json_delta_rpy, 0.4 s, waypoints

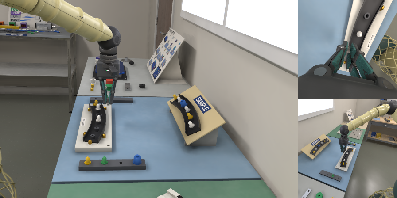R 733 70 972, 0 0 -100, -95 -30 0, 10. Camera 1125 -989 1391, -20 92 -35, 97 23 6

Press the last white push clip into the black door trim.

{"arm": {"position": {"x": 2.1, "y": -139.8, "z": -11.7}, "rotation": {"roll": -0.3, "pitch": 0.1, "yaw": 0.0}, "grip": 0.06}}
